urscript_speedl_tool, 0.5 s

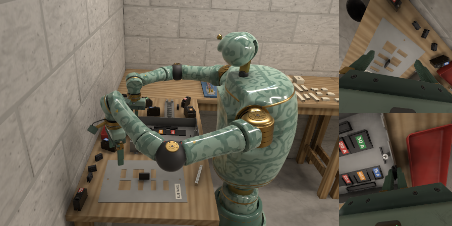R -150 731 1267, 0 99 -10, -100 0 1, 11. L -175 651 884, 0 100 0, -43 0 90, 110. Base. Camera 1661, 2 47 88, 100 -4 0

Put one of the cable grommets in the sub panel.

speedl(in_tool([-0.009, 0.001, 0.022, 0.00, 0.17, 0.00]), a=5) # right
rq_move(255) # right
speedl(in_tool([0.000, 0.000, 0.000, 0.00, 0.00, 0.00]), a=5) # left
rq_move(0) # left
set_base([0.000, 0.000, 0.000])
